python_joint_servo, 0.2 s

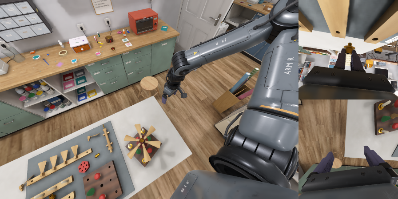R joints -30 128 9 126 -50 12 143, 371 -385 297, 0 0 -100, 0 100 0, 94. L joints -2 38 -3 72 22 -58 62, 433 699 70, 21 74 -64, -96 27 0, 20. Torso joints 583. Base. Camera 209 -47 861, 37 -35 -86, -69 -72 0
right.servo_j([-0.528, 2.231, 0.159, 2.194, -0.875, 0.205, 2.502])
right.gripper.move(0.094)
left.servo_j([-0.032, 0.661, -0.057, 1.263, 0.390, -1.006, 1.089])
left.gripper.move(0.020)
torso.move(0.583)
base.move(0.000, 0.000, 0.000)

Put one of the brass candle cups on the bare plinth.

right.servo_j([-0.530, 2.231, 0.159, 2.194, -0.874, 0.204, 2.502])
left.servo_j([-0.180, 0.687, -0.010, 1.474, 0.384, -1.048, 1.071])
left.gripper.move(0.000)
